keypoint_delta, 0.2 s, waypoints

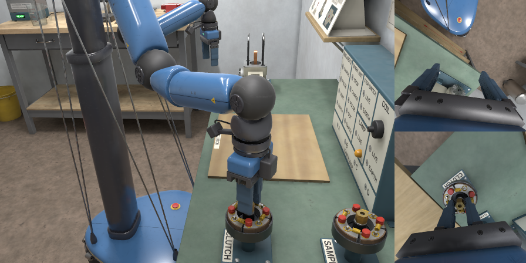R 79 460 537, 0 100 0, 56 0 83, 27. L 31 439 1408, 0 100 0, -30 0 95, 94. Base. Camera 593, -2 48 88, 100 5 0

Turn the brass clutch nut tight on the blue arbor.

R500500500520501487481501511 L500500501502501499499500498 B500500500
